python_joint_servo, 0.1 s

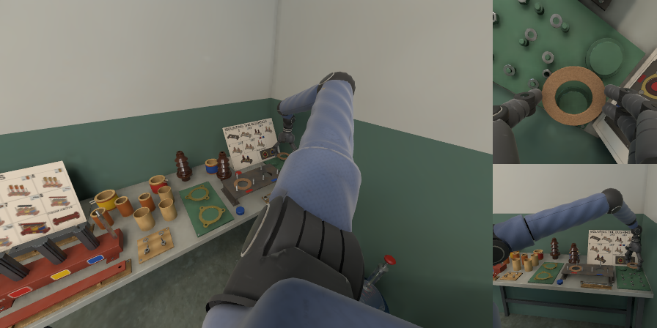R joints 21 109 -63 60 -60 35 63, 230 -1166 56, 0 -1 -100, 99 -11 1, 94, tips 0 -62 177, 15 54 178, -15 55 178. Torso joints 612. Base. Head -68 32. Camera 86 -96 640, 32 -78 -54, -93 -38 0
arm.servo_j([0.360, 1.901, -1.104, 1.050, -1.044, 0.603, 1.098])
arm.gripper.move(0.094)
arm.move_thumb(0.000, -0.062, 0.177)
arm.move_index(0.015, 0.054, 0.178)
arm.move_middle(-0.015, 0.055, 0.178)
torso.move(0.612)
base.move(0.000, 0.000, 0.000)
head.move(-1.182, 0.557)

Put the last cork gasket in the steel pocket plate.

arm.servo_j([0.421, 1.994, -1.115, 1.225, -1.051, 0.568, 1.178])
arm.gripper.move(0.079)
arm.move_thumb(0.000, -0.056, 0.177)
arm.move_index(0.015, 0.049, 0.178)
arm.move_middle(-0.015, 0.050, 0.178)
torso.move(0.611)
head.move(-1.180, 0.558)
